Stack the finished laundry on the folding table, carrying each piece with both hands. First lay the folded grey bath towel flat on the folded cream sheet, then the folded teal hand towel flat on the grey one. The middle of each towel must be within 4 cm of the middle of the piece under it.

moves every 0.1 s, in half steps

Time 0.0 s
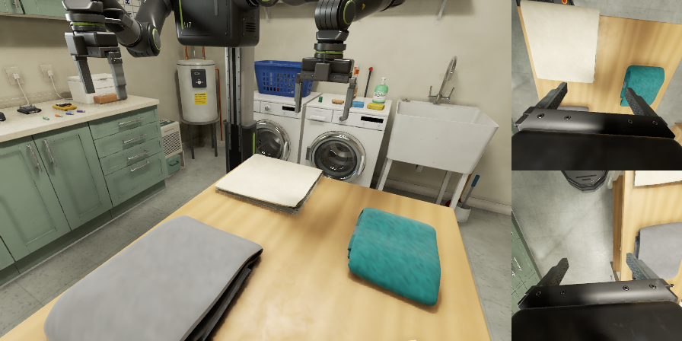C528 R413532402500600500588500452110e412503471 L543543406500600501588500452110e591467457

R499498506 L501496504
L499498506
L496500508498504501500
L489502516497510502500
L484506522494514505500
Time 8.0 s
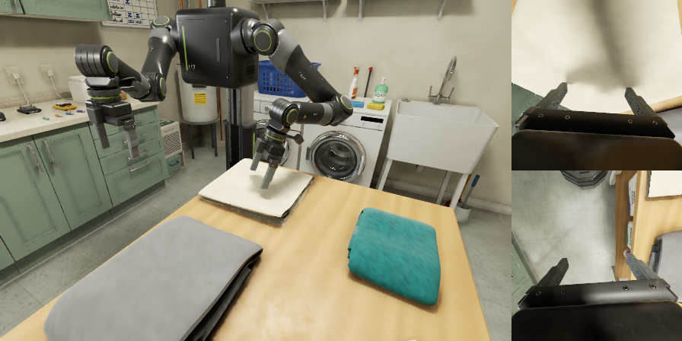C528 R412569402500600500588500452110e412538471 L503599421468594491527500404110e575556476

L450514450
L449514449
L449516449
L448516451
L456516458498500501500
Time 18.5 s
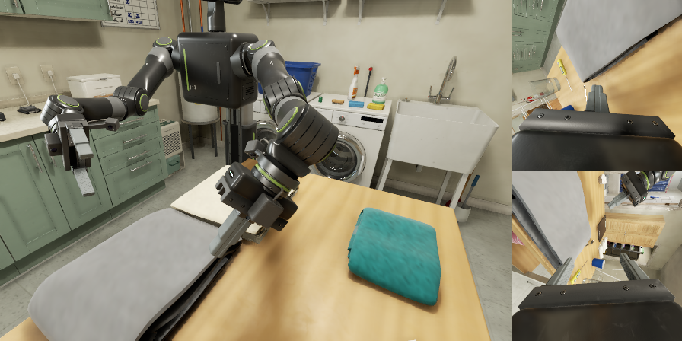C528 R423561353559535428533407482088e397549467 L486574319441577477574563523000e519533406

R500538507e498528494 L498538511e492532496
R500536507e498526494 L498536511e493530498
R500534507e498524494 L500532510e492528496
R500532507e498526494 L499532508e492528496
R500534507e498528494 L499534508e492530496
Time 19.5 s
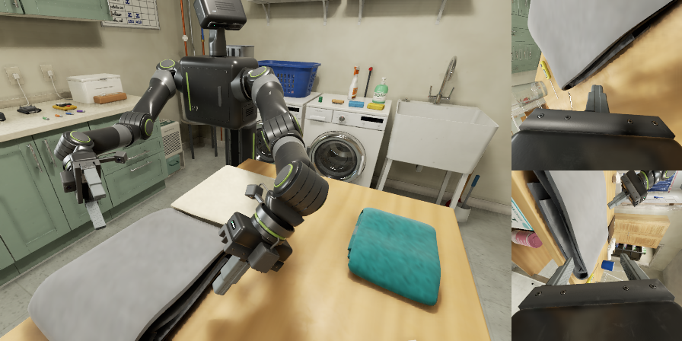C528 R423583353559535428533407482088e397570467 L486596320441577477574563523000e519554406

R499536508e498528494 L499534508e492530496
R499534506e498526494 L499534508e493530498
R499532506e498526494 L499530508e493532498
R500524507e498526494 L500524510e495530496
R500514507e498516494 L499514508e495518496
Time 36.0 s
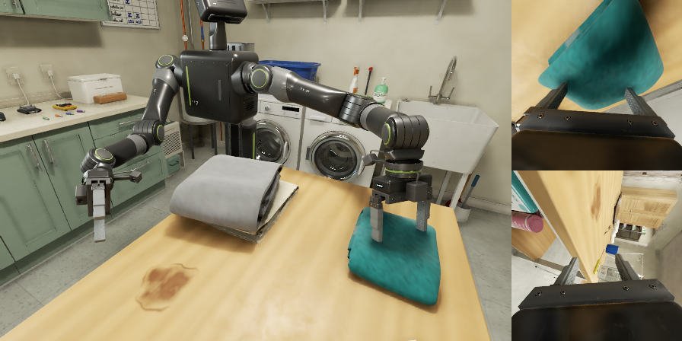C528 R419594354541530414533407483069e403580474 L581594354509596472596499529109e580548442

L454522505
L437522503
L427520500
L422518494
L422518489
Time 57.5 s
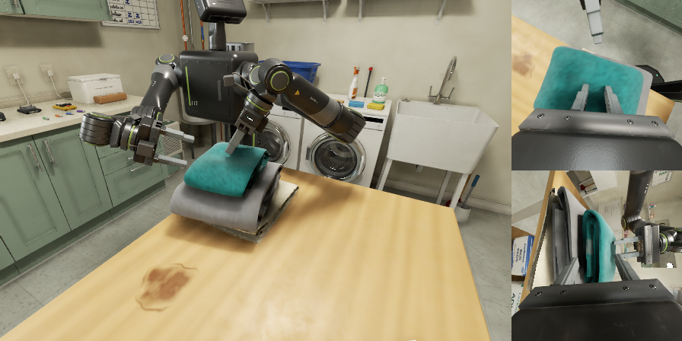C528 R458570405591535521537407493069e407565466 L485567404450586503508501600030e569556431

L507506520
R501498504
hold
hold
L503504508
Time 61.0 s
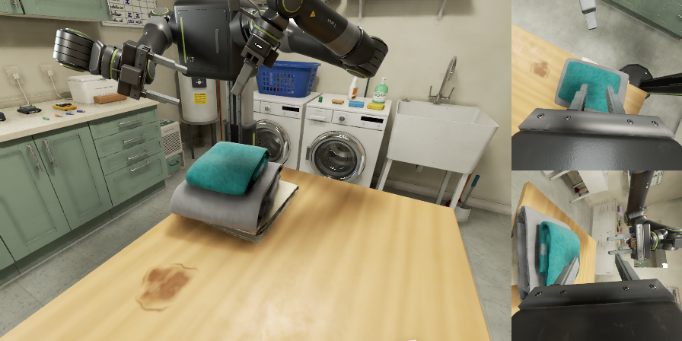C528 R458527405591535521537407493069e407523466 L491532407453588505512500599042e575510437

L558562511498510491500
L567570512497510490500
L570572512497510490500
L571572511497512490500
L571572511497512490500
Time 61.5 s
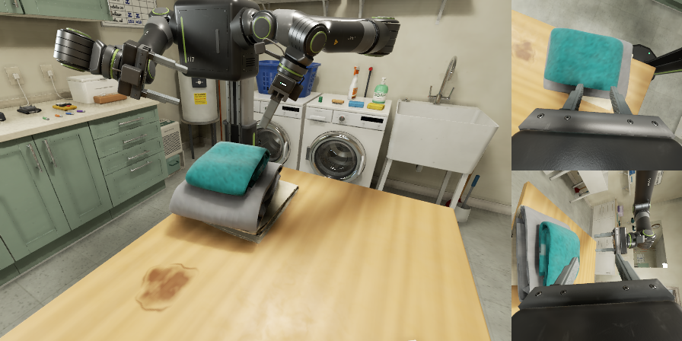C528 R458527405591535521537407493069e407523466 L509552409461592508522501598050e587497450

L570572512497510490500
L568572511497510490500
L563570510498510491500
L547572512500508493500
L531574511500506493500
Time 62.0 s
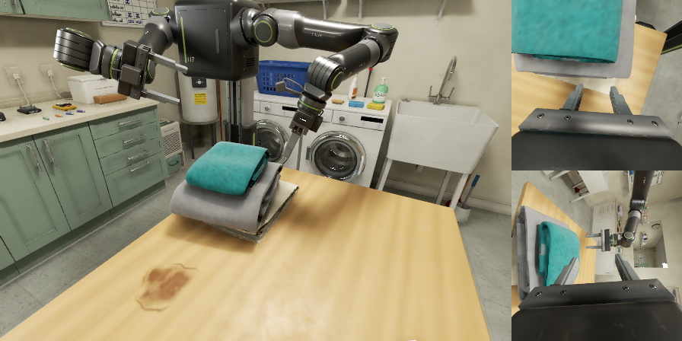C528 R458527405591535521537407493069e407522466 L525573411469595510531500595050e590501458

L513574510
L497572510
L492566509499500498500
L490558507
L494548505
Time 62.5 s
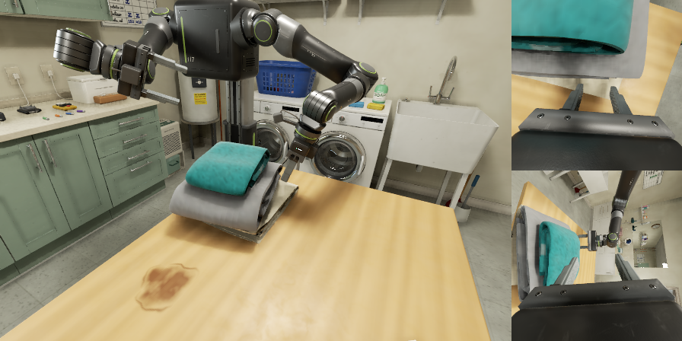C528 R458527405591535521537407493069e407522466 L525592412470595510532500595050e585528465

L496536505
L498522504
L498512504
hold
hold
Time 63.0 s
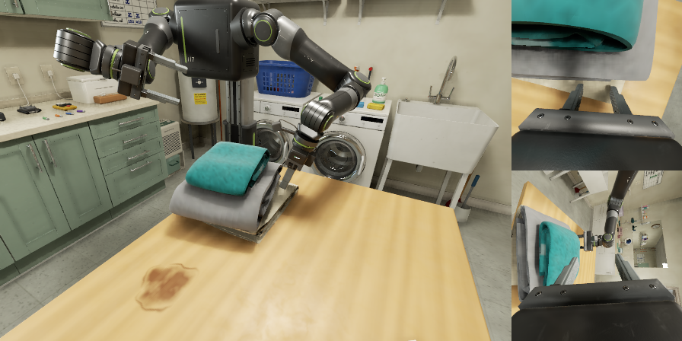C528 R458527405591535521537407493069e407522466 L525597413470595510531500595050e582535467

hold
L498504501
L498512501
L500520503
L500520503
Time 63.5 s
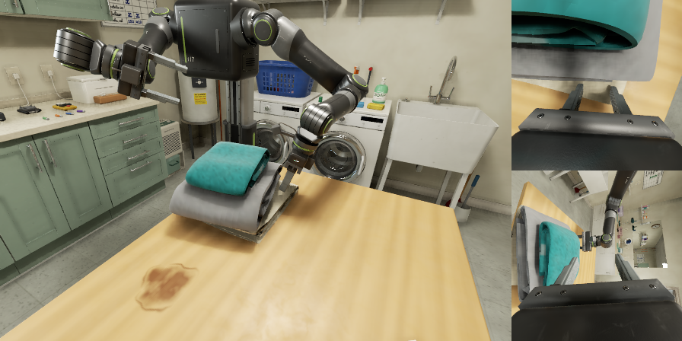C528 R458527405591535521537407493069e407522466 L524599412471595510532500595050e581538468

L500522503
hold
L500522503500502500500
hold
L502520506
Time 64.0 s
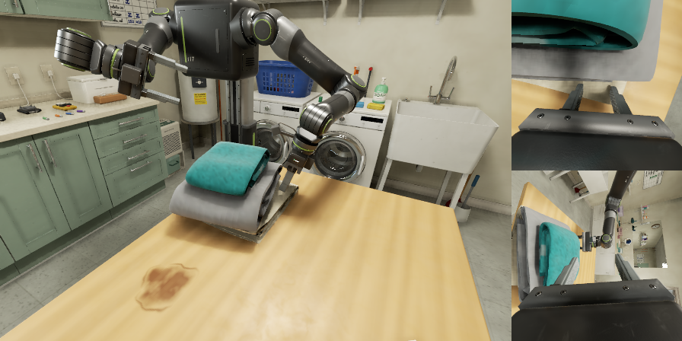C528 R458527406591535521537407493069e407522466 L524599412471595510532500595050e580538467

L504520509
L511520514
L519518521500500500500
L530520533500498500500
L543520543500496497500
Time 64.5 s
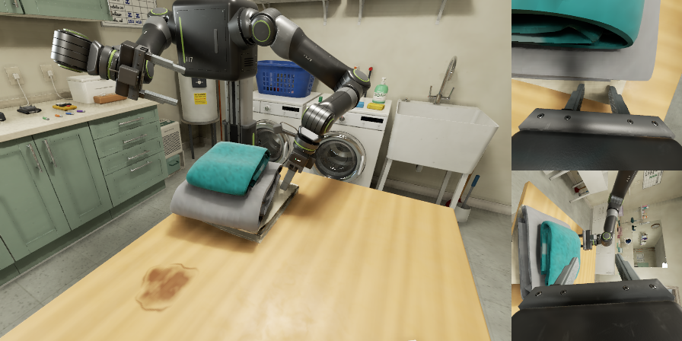C528 R457528405591535521537407493069e407522466 L526599414469595509530501595045e583535469

L554520552502496496500
L557520552500496497500
L556520551500496497500
L553520547
L551520547501498494500
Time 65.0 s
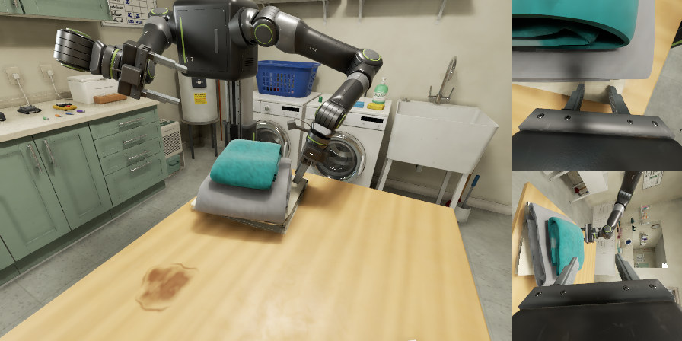C528 R458527405591535521537407493069e407522466 L536599424468594507525501597046e593520475

R500498503 L551520547501498494500
L553520550501498494500
L556520551501500494500
L556520551501500494500
L556518551501500494500
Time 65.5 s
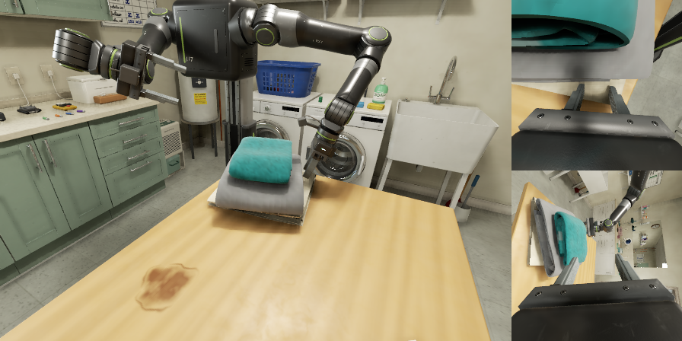C528 R457527405591535521537407493069e407522466 L545599433468594506520501598046e597504478

L551518547501500494500
L542518539
L532518529
L526518521
hold
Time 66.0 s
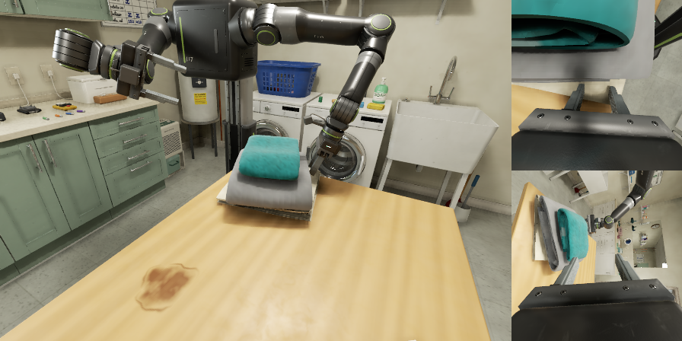C528 R457527405591535521537407493069e407522466 L550599437468594505519501598045e598495478

hold
L520518520
L520518523
L520518530
L522516536
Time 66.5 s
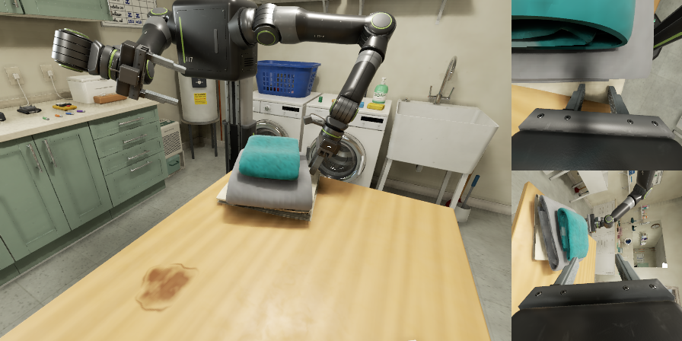C528 R457527405591535521537407493069e407522466 L550599438468595505519501598044e598494477

L522516539502506496500
L516512531
L511504522
R500498503 L507494512
L502482503
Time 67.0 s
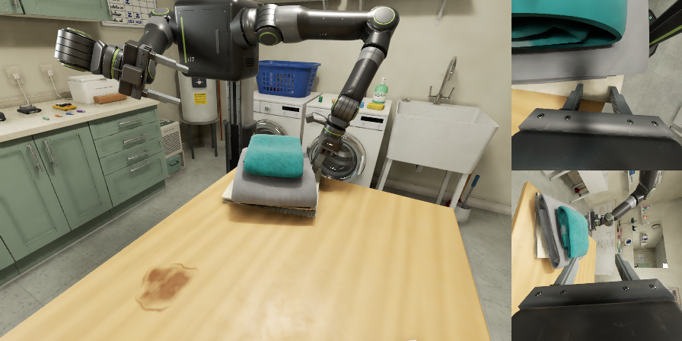C528 R459527405591535521537407493069e407523466 L553598442469595507521500598050e598490476

L494472492
L493472480
L499474468
L508476454
R499500506 L516480445
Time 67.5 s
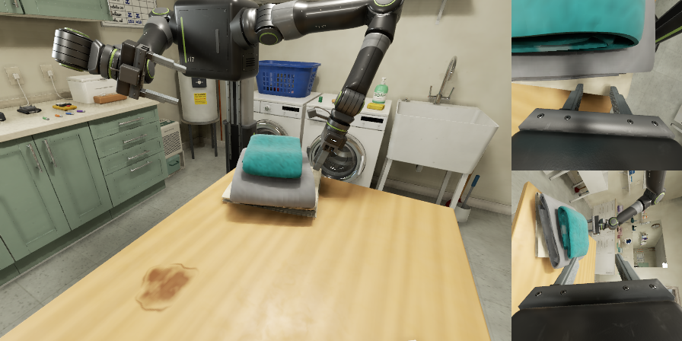C528 R457527405591535521537407493069e406522466 L552592434470595507522500598050e593479464

L521480444
R499498508500500500540 L521474441500500500540
R487498510500500500540 L516464432500500500540
R476500511500500500540 L510454424497500500540
R470500510499500498540 L508448421497500500540
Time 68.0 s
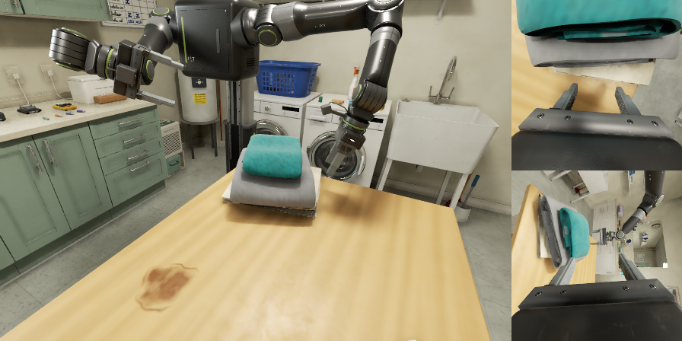C528 R454527406591535521537407493088e405524467 L557583413470595507522500597078e592480461

R468498511499500498529 L508446421500500500539
R471498512 L509448423
R474498512 L510450427
R473498511 L510452430
R470500510 L507454430
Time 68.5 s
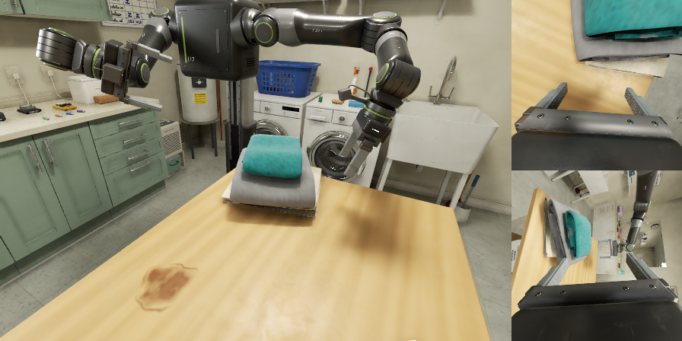C528 R447527408592535520537407493110e401526468 L560570390469595507522500597110e591494457

R468500511 L505456431
R471498512 L506458435
R476498511 L506466448
R482498509 L503474465
L501486484
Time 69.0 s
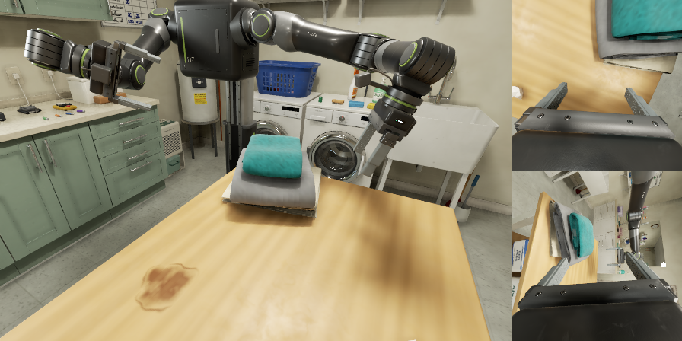C528 R440527409592535520537407493110e397527469 L561561375469595507522500598110e583507446

hold
L501498504
R499498506
hold
hold
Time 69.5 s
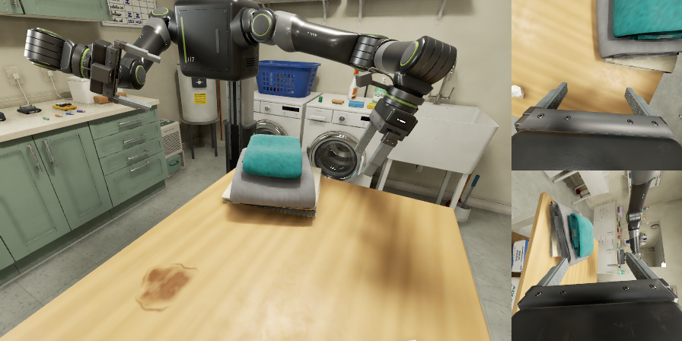C528 R440527409592535521537407493110e396527469 L561561375470595507522500598110e582508445

hold
hold
hold
hold
hold
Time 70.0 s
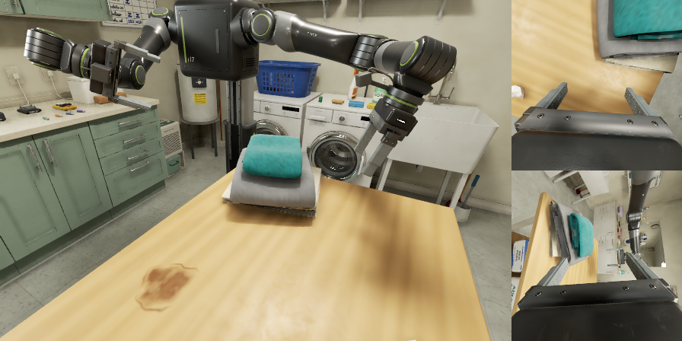C528 R440527409592535521537407493110e396527469 L561561375470595507522500598110e582508445

hold
hold
hold
hold
hold
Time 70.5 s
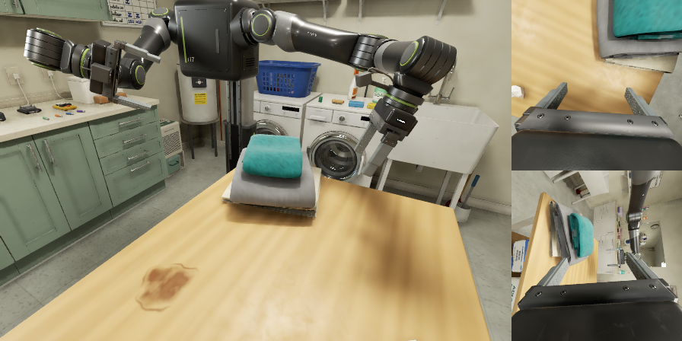C528 R440527409592535521537407493110e396527469 L561561375470595507522500598110e582508445

done
